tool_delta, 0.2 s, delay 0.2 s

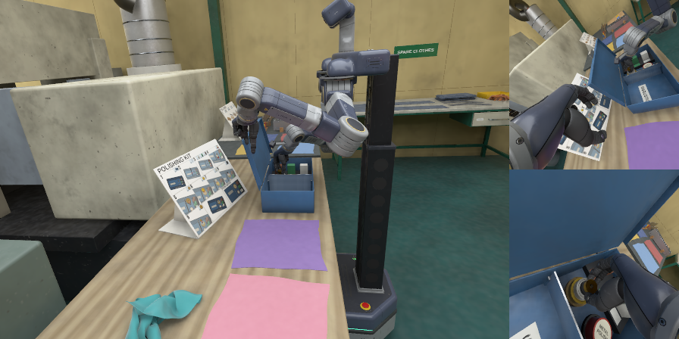R 89 516 1338, 0 100 1, -44 -1 90, 21, tips 15 26 124, 24 63 125, 6 61 126, -10 42 56, -21 41 51. L -32 267 949, -3 98 17, 19 18 -97, 55, tips 15 -12 124, 24 -82 125, 6 -82 125, -10 -40 66, -21 -40 60. Base. Camera 603, -3 35 94, 100 8 0

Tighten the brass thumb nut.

R499499500500500515485t502514497i499492498m500492497r500500500l501500500 L500500500500500500501t500501500i500500500m500501500r500500500l500500500 B500500500
